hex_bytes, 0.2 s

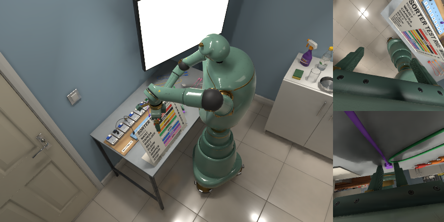R -15 1471 1214, 70 66 -25, 34 0 94, 25. L -135 987 760, 0 100 0, 3 0 100, 110. Base. Camera 1487, -7 77 64, 100 10 0

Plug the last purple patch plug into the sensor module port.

8037FA8037FA7FD7E0FEE800800800800800800000800800800
